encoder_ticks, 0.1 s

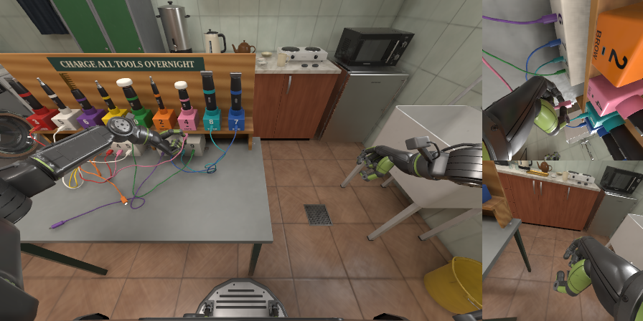R joints -9 127 -23 119 50 0 103, 439 -373 166, 16 43 -89, 96 -26 4, 16, tips 17 25 107, 17 69 108, 7 43 74, -10 40 66, -21 39 59. L joints 75 53 -82 73 125 -50 118, 625 220 151, 46 -89 -3, -1 -4 100, 1, tips 17 -35 107, 19 -56 109, 7 -45 63, -10 -42 56, -22 -42 51. Torso joints 386. Base. Head 0 46. Camera 103 0 556, 69 0 -72, 0 -100 0
1948,3494,1781,3402,2614,2053,3219,16,17,25,107,17,69,108,7,43,74,-10,40,66,-21,39,59,2904,2655,1119,2884,3471,1481,3396,1,17,-35,107,19,-56,109,7,-45,63,-10,-42,56,-22,-42,51,386,0,0,2048,2048,2570

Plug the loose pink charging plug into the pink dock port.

1949,3494,1781,3402,2614,2053,3219,16,16,25,106,17,70,108,7,43,74,-10,40,66,-21,40,59,2905,2656,1119,2885,3471,1482,3397,0,21,-57,91,23,-35,92,7,-45,63,-11,-42,56,-22,-42,51,386,0,0,2048,2047,2569
